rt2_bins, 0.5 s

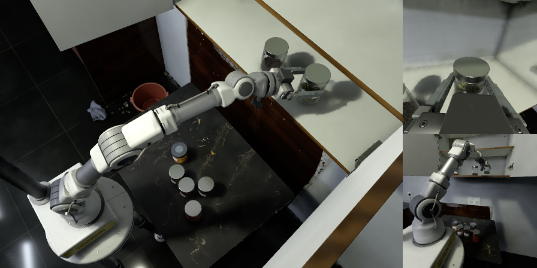R 780 -249 718, 88 -35 -31, -37 -93 0, 71. Camera 199 -512 1494, 26 37 -89, 80 -60 -2

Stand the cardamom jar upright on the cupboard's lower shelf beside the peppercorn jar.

0 128 128 126 128 128 128 59
